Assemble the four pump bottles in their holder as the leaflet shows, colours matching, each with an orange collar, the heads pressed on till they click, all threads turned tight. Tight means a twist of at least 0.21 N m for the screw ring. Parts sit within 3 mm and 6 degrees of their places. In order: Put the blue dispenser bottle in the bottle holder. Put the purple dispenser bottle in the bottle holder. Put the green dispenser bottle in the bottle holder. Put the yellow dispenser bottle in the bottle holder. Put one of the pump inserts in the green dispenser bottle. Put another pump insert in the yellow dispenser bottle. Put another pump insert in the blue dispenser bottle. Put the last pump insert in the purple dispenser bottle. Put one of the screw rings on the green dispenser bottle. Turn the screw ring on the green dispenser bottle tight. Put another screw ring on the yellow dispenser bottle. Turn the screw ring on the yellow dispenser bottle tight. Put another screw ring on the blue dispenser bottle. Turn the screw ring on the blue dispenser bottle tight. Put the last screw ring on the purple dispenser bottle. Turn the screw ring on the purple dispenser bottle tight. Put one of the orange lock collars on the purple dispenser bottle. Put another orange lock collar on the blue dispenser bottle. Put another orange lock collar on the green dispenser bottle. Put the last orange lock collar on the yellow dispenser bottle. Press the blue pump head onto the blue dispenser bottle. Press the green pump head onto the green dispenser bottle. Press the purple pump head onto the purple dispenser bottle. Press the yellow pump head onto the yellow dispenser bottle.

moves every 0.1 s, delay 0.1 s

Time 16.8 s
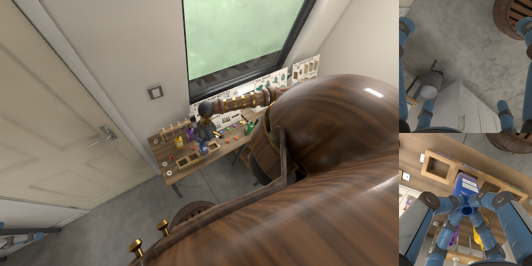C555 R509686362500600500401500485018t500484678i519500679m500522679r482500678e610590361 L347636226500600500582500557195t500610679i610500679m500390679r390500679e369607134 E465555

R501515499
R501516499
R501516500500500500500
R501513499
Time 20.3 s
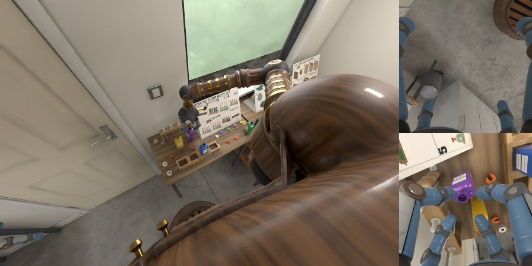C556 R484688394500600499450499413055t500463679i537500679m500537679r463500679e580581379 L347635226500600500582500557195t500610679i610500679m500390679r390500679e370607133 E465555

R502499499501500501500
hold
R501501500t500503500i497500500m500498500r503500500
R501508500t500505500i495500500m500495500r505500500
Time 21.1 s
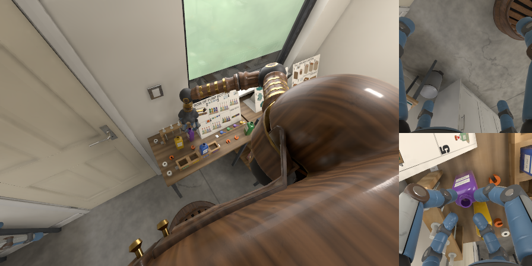C556 R483694395500600500451500413044t500469679i532500679m500533679r468500679e579585379 L347635226500600500582500557195t500610679i610500679m500390679r390500679e370607133 E465555

R501510499t500505500i494500500m500495500r505500500
Rt500505500i494500500m500495500r505500500
Rt500505500i494500500m500495500r505500500
R501499499t500505500i494500500m500495500r506500500
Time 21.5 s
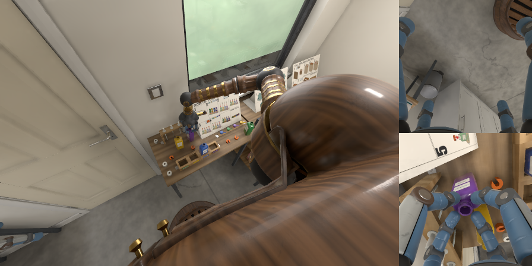C555 R483699395500600500451500413033t500474679i526500679m500527679r473500679e579588378 L347635226500600500582500557195t500610679i610500679m500390679r390500679e370607133 E465555

Rt500505500i494500500m500495500r506500500
Rt500505500i494500499m500495500r506500500
Rt500503500i498500499m500494500r501500499
Rt500502499i495500498m500497499r504500498
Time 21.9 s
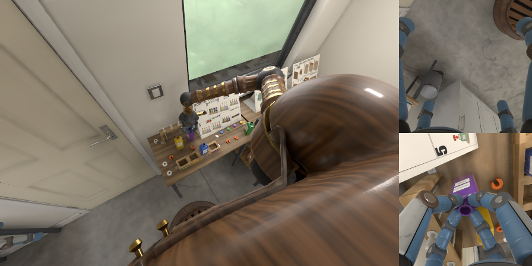C555 R483698395500600501451500413021t500481679i519500680m500522679r479500680e579588378 L347635226500600500582500557195t500610679i610500679m500390679r390500679e370607133 E465555

Rt500505496i491500495m500493495r509500495
Rt500508495i486500493m500489493r513500493
Rt500509495m500488493r514500493
Rt500508496
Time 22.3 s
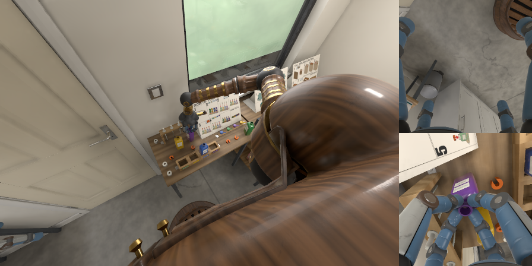C555 R483698395500600501451500413019t500482678i518500679m500520679r480500679e579588378 L347635226500600500582500557195t500610679i610500679m500390679r390500679e370607133 E465555

Ri487500493r513500494
R501497500
R502487500500499500500e500490502
R503474499500497500500e502481503
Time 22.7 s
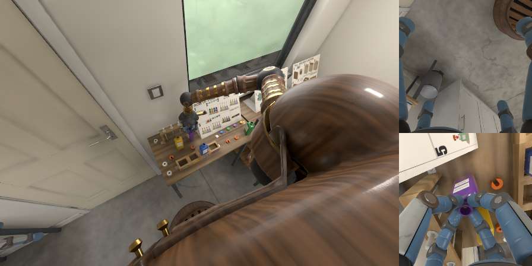C555 R483698395500600501451500413018t500482678i518500679m500520678r480500679e579587378 L347635226500600500582500557195t500610679i610500679m500390679r390500679e370607133 E465555

R507460496500492500500e510474501
R513451493500486500500e515467499
R523449489499479500500e522462495
R530453484499472500500e530461490
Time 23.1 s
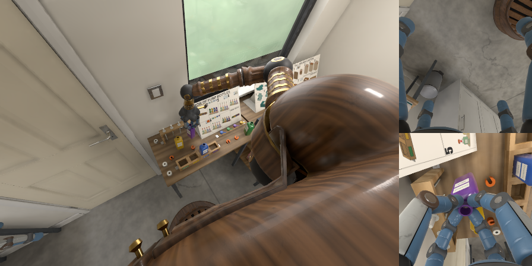C556 R486682393500600501462501408018t500482678i518500679m500520678r480500679e584576378 L347635226500600500582500557195t500610679i610500679m500390679r390500679e370607133 E465555

R538462480499465500500e536465484
R544472478499460499500e539470480
R549484476499457499500e540475476
R550495475499457500500e539481473
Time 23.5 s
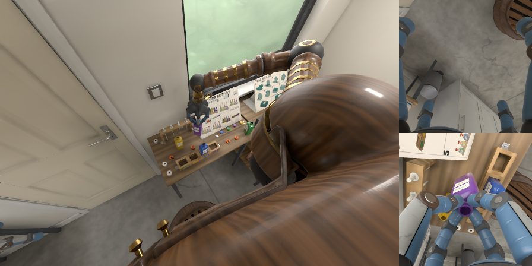C555 R501666386499600501511501401018t500482678i518500679m500520678r480500679e599560371 L347635226500600500582500557195t500610679i610500679m500390679r390500679e370607133 E465555

R549510474499461500500m499489494r513499493e536490473
R545522476499467500500e530499476
R534534483499475500500e520514484
R521540490500483500500e508521494
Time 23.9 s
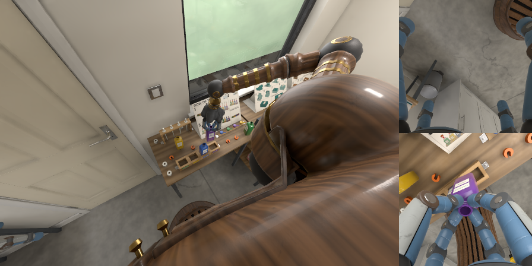C555 R522669375499600500565501424018t500482678i518500679m500520678r480500679e615555360 L347635226500600500582500557195t500610679i610500679m500390679r390500679e369607134 E465555

R510537495500489499500e500520502
R503527498500493499500
R501514498500497500500
R501503498
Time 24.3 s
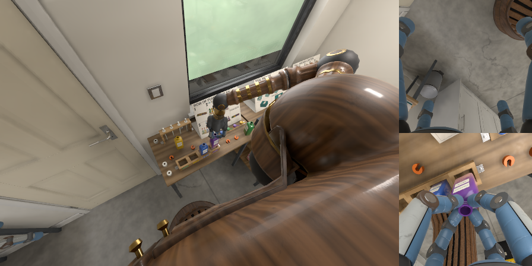C555 R527685372500600500578500438018t500482678i518500679m500520678r480500679e617563358 L347635226500600500582500557195t500610679i610500679m500390679r390500679e369607134 E465555

hold
hold
R500504500501503500500
R499509501502505500500
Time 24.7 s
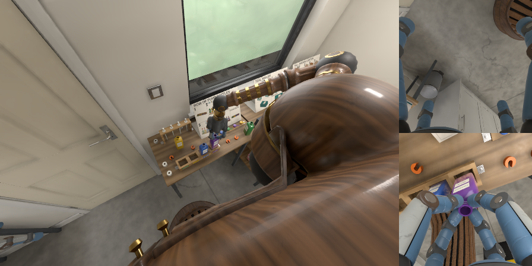C555 R527685372499600500579500438018t500482678i518500679m500520678r480500679e617564358 L347635226500600500582500557195t500610679i610500679m500390679r390500679e369607134 E465555

R500512500m499489495r512498494
R501514499
R501517499
R501517499
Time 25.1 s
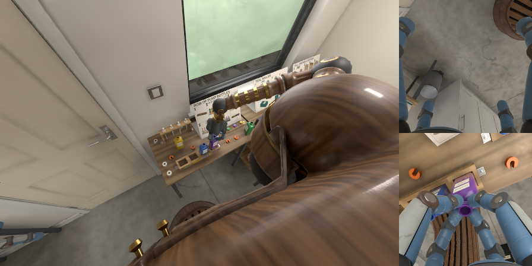C555 R527691372500600501576501435018t500482679i518500679m500520679r480499679e617569359 L347635226500600500582500557195t500610679i610500679m500390679r390500679e369607134 E465555

R500513499
R500509499
hold
hold
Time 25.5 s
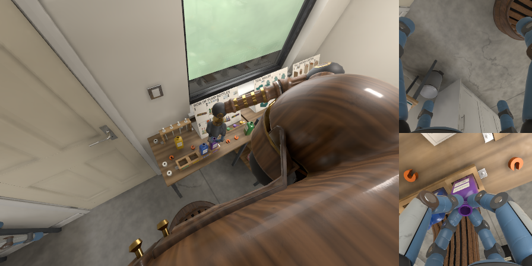C555 R527697372500600501576501435018t500482679i518500679m500520679r480499679e616573359 L347635226500600500582500557195t500610679i610500679m500390679r390500679e369607134 E465555

R501500499
R501500499500500501500
hold
hold
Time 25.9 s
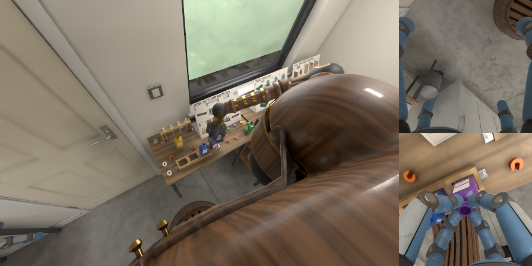C555 R527697372499600501576501435018t500482679i518500679m500520679r480499679e616573359 L347635226500600500582500557195t500610679i610500679m500390679r390500679e369607134 E465555

Rt500506497i490500495m500492496r509499495
Rt500502499i496500499m500497499r503500499
Rt500499500i501500500m500501500r499500500
R501498500t500499500i501500500m500501500r499500500
R501490500t500498500i502500500m500502500r498500500
R502481500500502500500t500498499i502500499m500502499r498500499
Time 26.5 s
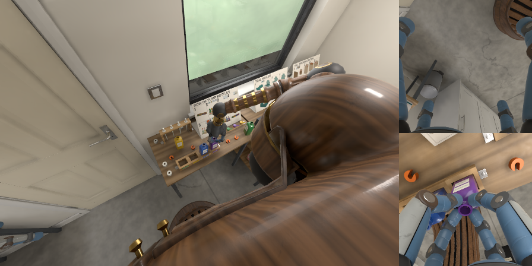C555 R527696372499600501576502435022t500480679i520500680m500521679r478499679e617573359 L347635226500600500582500557195t500610679i610500679m500390679r390500679e369607134 E465555

R510476503500504500500t500495499i507500499m500505499r495500499
R520477508500506500500t500490500i512500499m500511500r490500500
R533480516500509500500t500486500i516500500m500515500r486500500
R545484522499513500500t500489501m500511501
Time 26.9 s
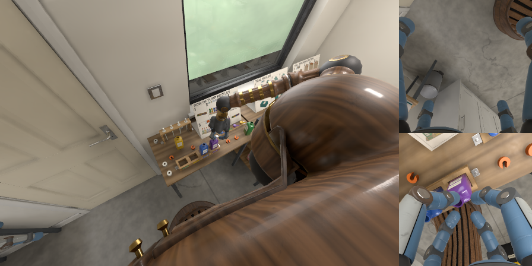C555 R533687375499600502571502430038t500471678i528500678m500529678r471499679e621566355 L347635226500600500582500557195t500610679i610500679m500390679r390500679e369607134 E465555

R551487525499519500500i506500500
R553491526499524500500t500498500r498501500
R553494526500528500500
R552496526500530500500
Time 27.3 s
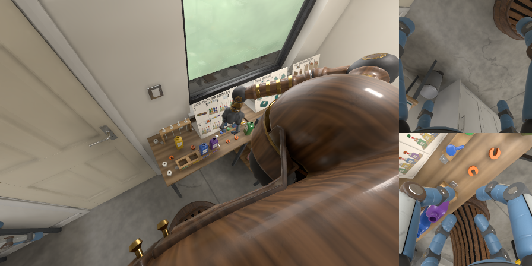C555 R555682386499600500546501411054t500463679i537500679m500537679r463500679e632558343 L347635226500600500582500557195t500610679i610500679m500390679r390500679e369607134 E465555

R552498526500530499500
R553499526500529499500e511500483
R553501526500526499500e508501487
R552504525500522500500e506505490
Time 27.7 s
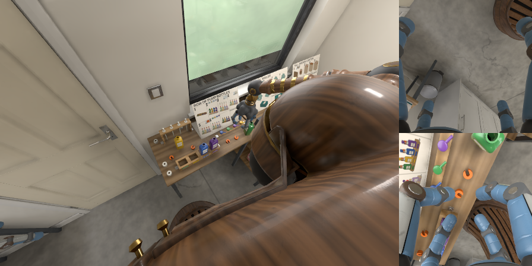C555 R578681398500600500503500400054t500463679i537500678m500537679r463500679e639559332 L347635226500600500582500557195t500610679i610500679m500390679r390500679e369607134 E465555

R549508523500517500500
R545510522501512499500
R533513516501508499500
R520514508500504499500
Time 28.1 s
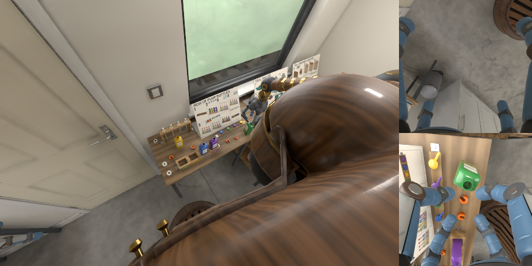C555 R598685408499600500479500402054t500463679i537500679m500537679r463500679e641562328 L347635226500600500582500557195t500610679i610500679m500390679r390500679e368607134 E465555

R509510502
R502503500501500499500
hold
R499498498
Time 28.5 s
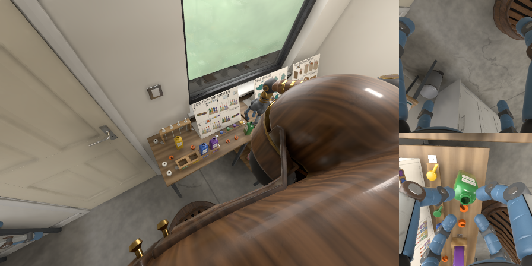C555 R602689410500600499477499403054t500463679i537500679m500537679r463500679e641566329 L347635226500600500582500557195t500610679i610500679m500390679r390500679e368607134 E465555

hold
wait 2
R499498499
hold
hold
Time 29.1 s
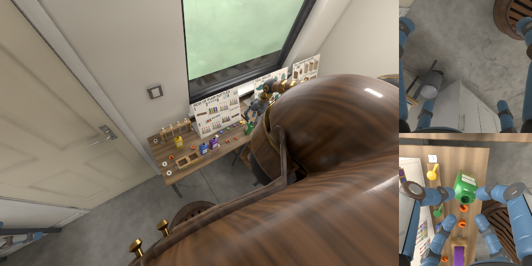C555 R601688410500600500477500403054t500463679i537500679m500537679r463500679e641566329 L347635226500600500582500557195t500610679i610500679m500390679r390500679e368607134 E465555

hold
R500507498t500504500i496500500m500495500r504500500e498502503
R499515498e498507503
R499518498t500504500i496500500m500494500r504500500e498510503
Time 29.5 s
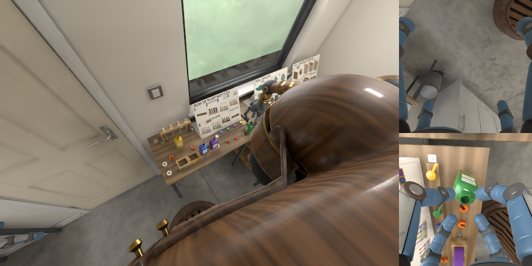C555 R602690410500600500477500403053t500464679i536500679m500536679r464500679e641567329 L347636226500600500582500557195t500610679i610500679m500390679r390500679e369608134 E465555

R499518498t500504500i496500500m500494500r504500500
R500512499t500504500i496500500m500494500r504500500
R500509499t500504500i496500500m500494499r504500500
R500504499t500504500i496500500m500494499r505500500
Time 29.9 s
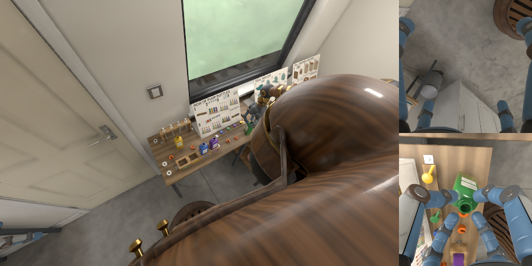C555 R601697409500600500477500403038t500470679i530500679m500528679r470500679e640571330 L347635226500600500582500557195t500610679i610500679m500390679r390500679e368607134 E465555

Rt500504500i495500500m500495500r505500500
R500499499t500504500i495500500m500496500r505500500
Rt500504500i495500500m500495500r505500500
Rt500504500i495500500m500495500r505500500
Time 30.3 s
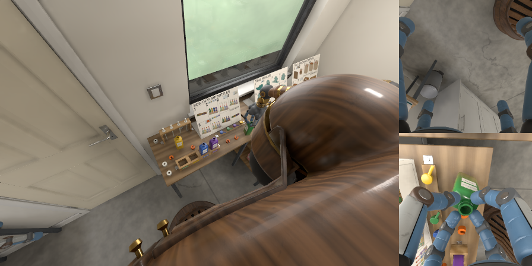C555 R601698410500600500477500403028t500475679i526500679m500523679r474500679e640572331 L347635226500600500582500557195t500610679i610500679m500390679r390500679e368607134 E465555

Rt500504500i495500500m500495500r505500500
Rt500505500i495500500m500495500r505500500
Rt500499500i495500500m500500499r505500500
Rt500502499i497500499m500496498r503500499
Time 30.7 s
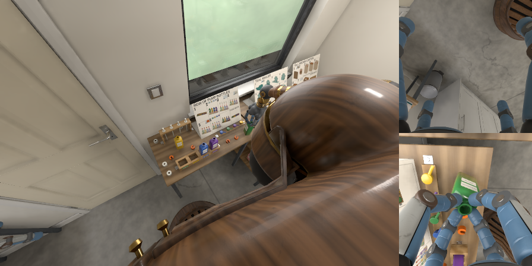C555 R601698410500600500477500403020t500479679i521500679m500519680r480500679e640572331 L347635226500600500582500557195t500610679i610500679m500390679r390500679e368607134 E465555

Rt500505497i493500496m500491495r507500496
Rt500509496i489500493m500487494r511500493
Rt500509496i488500493m500487493r512500493
R500497498t500508496
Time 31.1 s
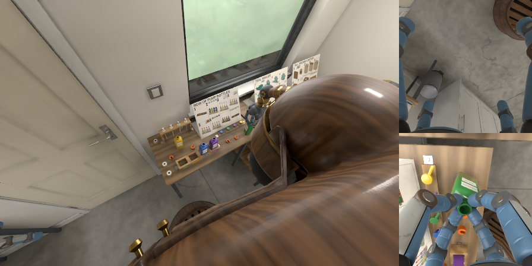C555 R601698410500600500477500403018t500479679i519500679m500517679r481500679e640572330 L347635226500600500582500557195t500610679i610500679m500390679r390500679e368607134 E465555

R499487498i489500494
R497474497501501500500m500488494
R490460494500503500500e504473495
R482452489500504500500e502464496
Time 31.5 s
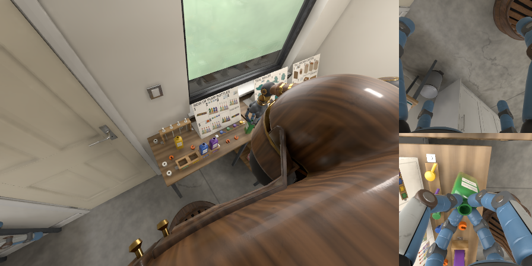C556 R600691409500600501475501403018t500480679i519500679m500517679r481500679e640569329 L347635226500600500582500557195t500610679i610500679m500390679r390500679e368607134 E465555

R472452484500506500500
R464457479499507500500
R459462477499507501500e497474500
R455467475499509501500e494477505
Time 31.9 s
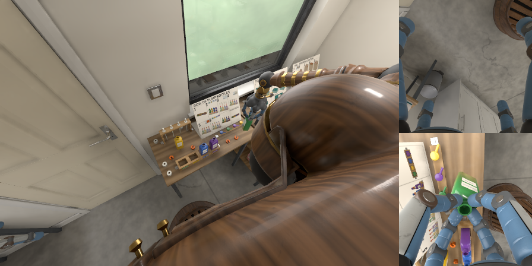C555 R587672402501600501467501406018t500480679i519500679m500517679r481500679e641554327 L347635226500600500582500557195t500610679i610500679m500390679r390500679e369607134 E465555

R452472473499511501500e492481508
R451477472499512501500e490485512
R450481472499513501500e488490516
R449483472499515500500e486492520
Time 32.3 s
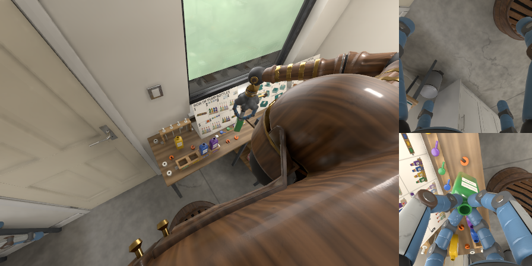C555 R566660391500600501451501413018t500480679i519500679m500517679r481500679e639545329 L347635226500600500582500557195t500610679i610500679m500390679r390500679e369608134 E465555

R448487471499516500500e483496524
R447490471499517501500e482498526
R447492471499518501500e477501531
R448494470499518501500e474505533
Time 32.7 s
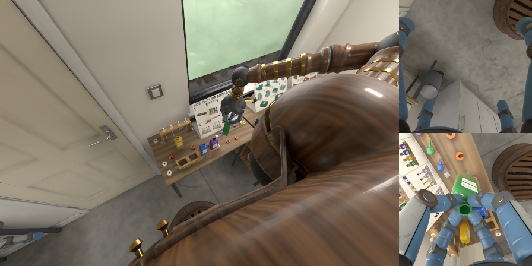C555 R543655379501600501431501428018t500480679i519500679m500517679r481500679e632542339 L347635226500600500582500557195t500610679i610500679m500390679r390500679e369607134 E465555

R448497471500518501500e469509536
R448499471500518501500e465512538
R448502470499517501500e461515539
R448505471499516500500e454519541
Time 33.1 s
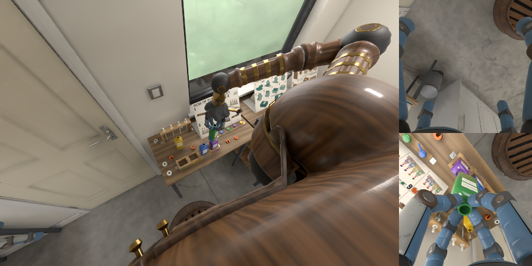C555 R523654368500600501416501446018t500480679i519500679m500517679r481500679e619545355 L347635226500600500582500557195t500610679i610500679m500390679r390500679e369607134 E465555

R449508471499515500500e448521540
R449510471500513501500
R450515471500512501500
R451519472500511501500
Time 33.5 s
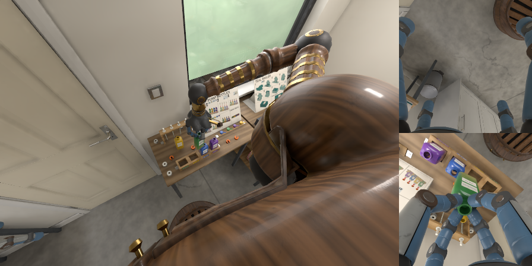C555 R497658354501600500405501469018t500480679i519500679m500517679r481500679e597554372 L347635226500600500582500557195t500610679i610500679m500390679r390500679e369607134 E465555

R454525474500509501500e441533523 Le499500500
R459531476500507501500
R467538481500506501500
R475542485500505501500i489499494m501488494r511502494
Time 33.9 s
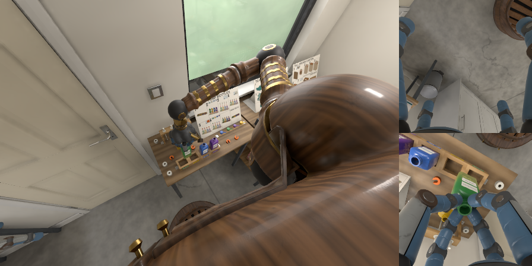C555 R478671343501600500402501482018t500480679i519500679m500517679r481500679e572569383 L347635226500600500582500557195t500610679i610500679m500390679r390500679e370607134 E465555

R486537491500503501500
R496527496500502501500e490518499
R501514499e497507499
Re500503499
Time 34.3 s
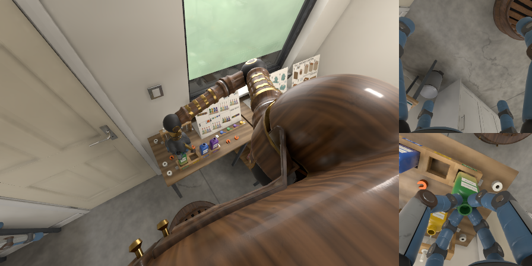C555 R472685340501600500401501486018t500480679i519499679m500518679r481501679e561582384 L347635226500600500582500557195t500610679i610500679m500390679r390500679e370607133 E465555

hold
hold
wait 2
R502500500
R503500500
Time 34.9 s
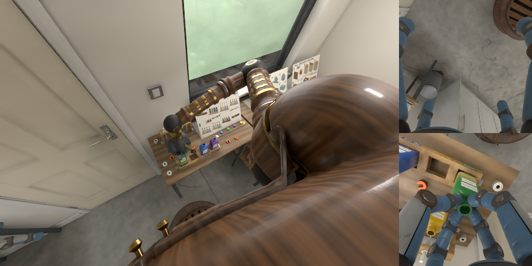C555 R472686340500600500401500486018t500480679i519499679m500518679r481501679e561583384 L347636226500600500582500557195t500610679i610500679m500390679r390500679e370607134 E465555

Rr511500494
hold
hold
R501504500500499500500
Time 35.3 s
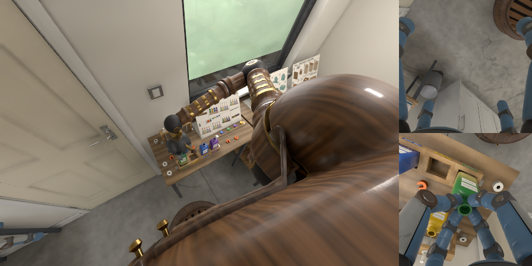C555 R472686340500600500401500486018t500480679i519499679m500517679r481500679e561583384 L347635226500600500582500557195t500610679i610500679m500390679r390500679e370607134 E465555

R501510501500497500500
R501513500
R501514499
R502516500
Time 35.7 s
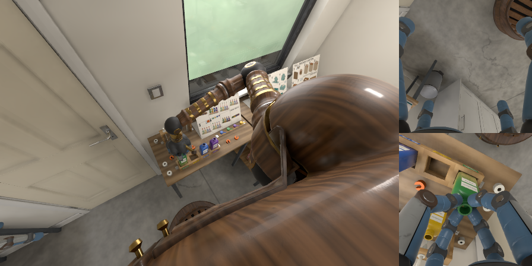C555 R472690340500600500401500484018t500480679i519499679m500517679r481500679e561585383 L347635226500600500582500557195t500610679i610500679m500390679r390500679e370607134 E465555

R502516500
R501513499
R501508500
R501503500
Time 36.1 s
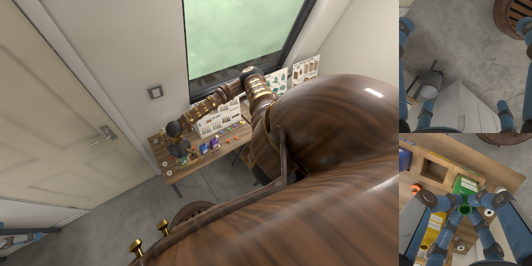C555 R472697340500600500401500484018t500480679i519499679m500517679r481500679e560590382 L347635226500600500582500557195t500610679i610500679m500390679r390500679e370607134 E465555

hold
R502500499
R502500500
Rt500506497i492500496m500491496r508500496
Rt500502499i497500499m500497499r503500499
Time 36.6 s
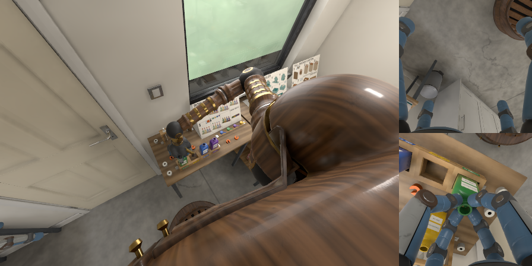C555 R472698341500600500401500484018t500480679i519499679m500517679r481500679e560590382 L347635226500600500582500557195t500610679i610500679m500390679r390500679e370607134 E465555

Rt500499500i501500500m500501500r499500500
Rt500499500i501500500r499500500
R501498500t500498499i502500499m500502499r498500499
R501489500t500498500i502500500m500502500r498500500
R501480502t500494500i506500500m500507500r494500500e500486503
R499479512501502500500t500490500i511500500m500513500r489500500e501482504
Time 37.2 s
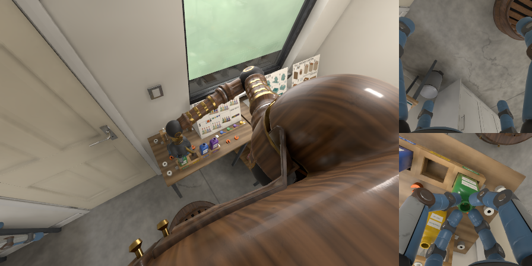C555 R472694341500600500401500484024t500476679i522500679m500521679r478500679e560589382 L347635226500600500582500557195t500610679i610500679m500390679r390500679e370607134 E465555

R495481523500503500500t500487500i514500500m500516500r486500500
R491485540500506500500t500491500
R488490553500509500500
R487495557500509501500e499491501
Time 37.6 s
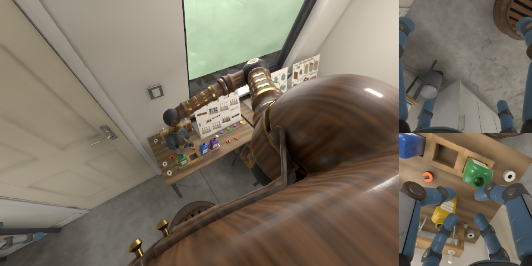C555 R469687354500600500400500491053t500463679i536500679m500536679r465500679e562582384 L347635226500600500582500557195t500610679i610500679m500390679r390500679e370607134 E465555

R487499554500507501500
R490504542500505501500
R495508526
R498506512501501500500
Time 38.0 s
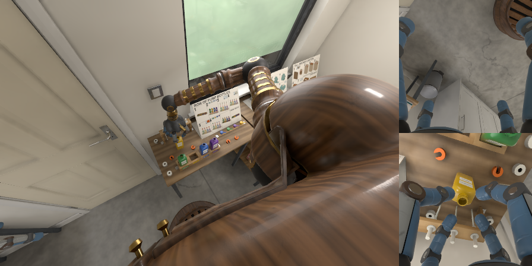C556 R464688375500600499400500501055t500463679i537500679m500538679r463500679e561581384 L347635226500600500582500557195t500610679i610500679m500390679r390500679e370607133 E465555

hold
hold
hold
hold
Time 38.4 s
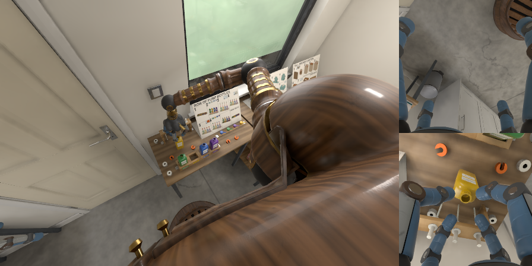C555 R463689377500600500400500501055t500463679i537500679m500538679r463500679e560582384 L347635226500600500582500557195t500610679i610500679m500390679r390500679e370607133 E465555

hold
R501507500t500505500i495500500m500495500r505500500
R501515500501500501500
R501518500t500505500i495500500m500494500r505500500
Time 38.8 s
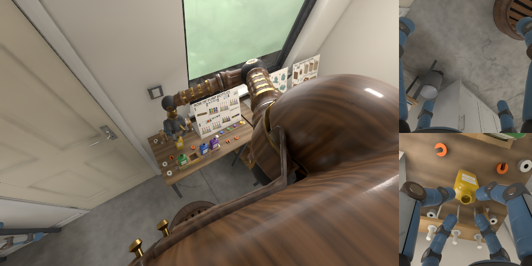C555 R463690377500600500400500501053t500464679i536500679m500537679r464500679e560582384 L347635226500600500582500557195t500610679i610500679m500390679r390500679e370607133 E465555

R502517500t500505500i495500500m500494500r505500500
R502514500t500504500i495500500m500494500r505500500e494505500
R502510499t500505500i495500500m500494500r505500500e495503500
R501504499t500505500i495500500m500494500r505500500e498505499
